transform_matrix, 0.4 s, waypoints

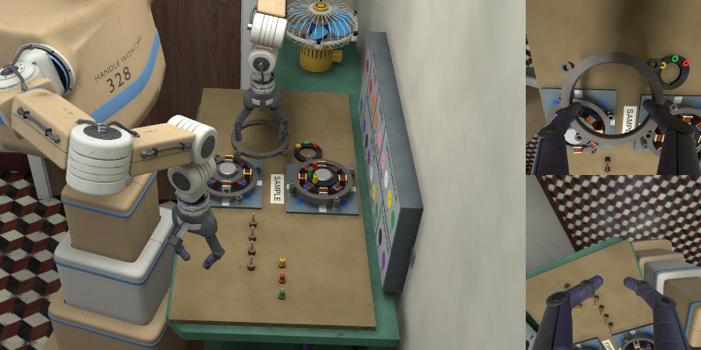R 342 -271 987, 0 0 -100, -99 14 0, 30, tips 0 -23 146, 0 23 146. L 328 227 928, 1 0 -100, 94 34 1, 93, tips 0 53 148, 0 -57 150. Base. Camera 713 -1142 2049, -20 72 -66, 96 29 3
right matrix: -0.144 -0.990 -0.001 0.342 -0.990 0.144 0.001 -0.271 -0.001 0.001 -1.000 0.987; gripper: 0.030; thumb: 0.000 -0.023 0.146; index: 0.000 0.023 0.146
left matrix: -0.335 0.942 0.005 0.328 0.942 0.335 0.003 0.227 0.001 0.006 -1.000 0.928; gripper: 0.093; thumb: 0.000 0.053 0.148; index: 0.000 -0.057 0.150
base: 0.000 0.000 0.000

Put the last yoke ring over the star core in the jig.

right matrix: -0.145 -0.989 -0.001 0.342 -0.989 0.145 0.002 -0.272 -0.002 0.001 -1.000 0.986; thumb: 0.000 -0.024 0.146; index: 0.000 0.024 0.147
left matrix: 0.047 0.999 0.000 0.283 0.999 -0.047 -0.002 0.135 -0.002 0.000 -1.000 0.922; gripper: 0.126; thumb: 0.000 0.093 0.133; index: 0.000 -0.109 0.121
